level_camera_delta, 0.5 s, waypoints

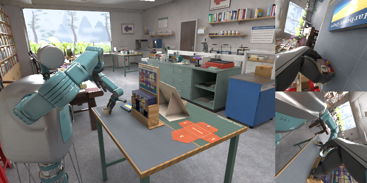R -198 255 890, 30 94 17, -48 0 88, 68, tips 15 5 125, 21 88 125, 4 88 126. L -264 601 1372, -40 91 -13, 30 0 -95, 51, tips 15 -13 125, 21 -78 125, 4 -79 125. Base. Camera 628, -1 30 95, 100 3 0

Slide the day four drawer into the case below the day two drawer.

R500500499500500499501t500500500i500500500m500500500 L501470498501500500482t501480497i500514498m500509498 B500500500
